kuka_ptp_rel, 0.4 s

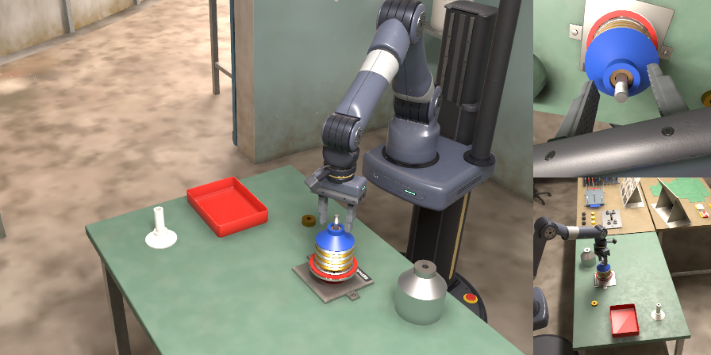R joints -16 43 68 0 68 0, 570 149 158, 0 0 -100, 28 -96 0, 52. Torso joints 471. Camera 1508 890 990, -60 -61 -52, -72 70 0

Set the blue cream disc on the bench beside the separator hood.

PTP_REL {A1 0.07, A2 0.74, A3 0.70, A4 0.00, A5 -1.44, A6 -0.07}
